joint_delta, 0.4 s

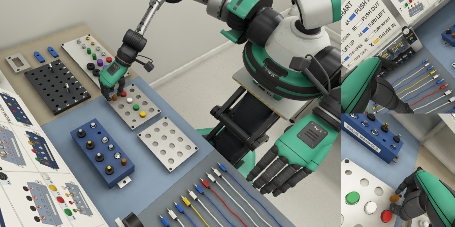R joints 88 79 -89 111 62 -53 41, 527 -342 39, -1 0 -100, 100 0 -1, 12, tips 15 28 124, 15 67 126, 6 44 74, -10 40 66, -22 39 59. L joints 104 55 -61 116 76 -100 55, 475 182 296, 0 0 -100, -100 0 0, 96, tips 15 12 123, 21 -106 124, 4 -106 125, -13 -107 122, -28 -104 102. Torso joints 236. Base. Camera 814 157 727, -47 -37 -80, -74 66 13

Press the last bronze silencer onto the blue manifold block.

R500499500500499500501494t500504500i501493499m500500499r500501500l500500499 B500500500
